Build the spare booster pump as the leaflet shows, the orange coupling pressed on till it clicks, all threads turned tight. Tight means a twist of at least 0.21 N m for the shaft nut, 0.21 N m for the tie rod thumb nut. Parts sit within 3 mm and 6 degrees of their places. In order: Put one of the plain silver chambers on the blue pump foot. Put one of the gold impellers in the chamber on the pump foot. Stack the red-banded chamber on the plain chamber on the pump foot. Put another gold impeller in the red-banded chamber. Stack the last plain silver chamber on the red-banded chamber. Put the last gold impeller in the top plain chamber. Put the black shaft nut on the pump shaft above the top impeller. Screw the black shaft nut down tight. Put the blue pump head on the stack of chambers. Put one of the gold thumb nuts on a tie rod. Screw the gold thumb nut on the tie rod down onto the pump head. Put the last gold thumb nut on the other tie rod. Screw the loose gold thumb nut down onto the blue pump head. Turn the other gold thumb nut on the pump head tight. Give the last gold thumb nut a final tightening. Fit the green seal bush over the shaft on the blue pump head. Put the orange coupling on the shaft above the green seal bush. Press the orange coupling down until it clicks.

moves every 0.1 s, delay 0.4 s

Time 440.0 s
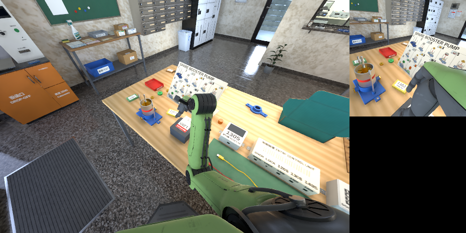C548 R503609348456589511523499597023t514520624i515573625m507543574r490541566e522628281 E492548

hold
R500500500
B500500502
B500500508
B500500517
B499500527
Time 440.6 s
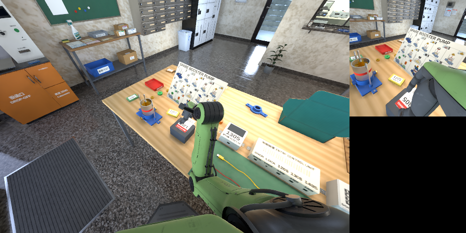C548 R506610344457590511525500597023t514520624i515573625m507543574r490541566e524630278 E492548

R499500501 B499500536
B500500545
R499500500 B500500552
B500500557
B499500563
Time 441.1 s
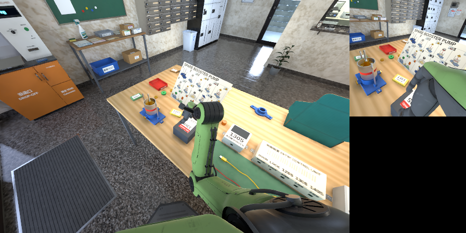C548 R506610344457590511525500597023t514520624i515573625m507543574r490541566e523630278 E492548

B499500569
B499500574
R499500500 B499500577
B499500579
B499500580
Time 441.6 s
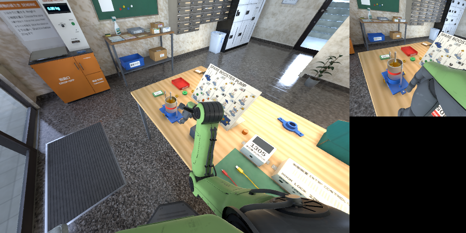C548 R506610344457590511525500597023t514520624i515573625m507543574r490541566e522630278 E492548

B499500580
B499500580
B499500578
B499501575
B499501570
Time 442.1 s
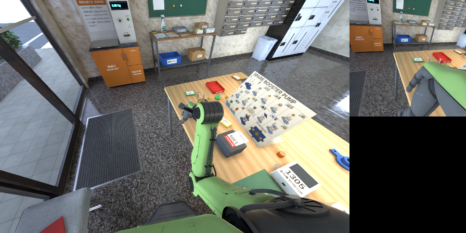C548 R506610344457590511524500597023t514520624i515573625m507543574r490541566e522630279 E492548

B499501565
B499501559
B499501553
B499501546
B499501538
